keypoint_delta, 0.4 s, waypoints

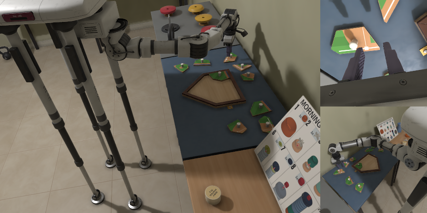R 282 860 1410, -1 100 0, -36 0 -93, 34. Base. Camera 929, -9 65 75, 99 14 0

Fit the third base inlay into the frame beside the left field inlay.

R518506537498500502506501499 B499500500
